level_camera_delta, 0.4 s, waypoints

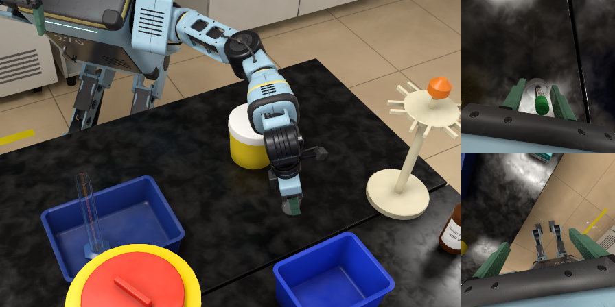R -463 753 1143, 0 100 0, -96 0 28, 110. L 206 1056 880, 26 97 1, 5 0 -100, 46. Camera 1101, 3 71 70, 100 -5 0

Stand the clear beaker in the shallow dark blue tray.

R500500500 L402448500500553500494
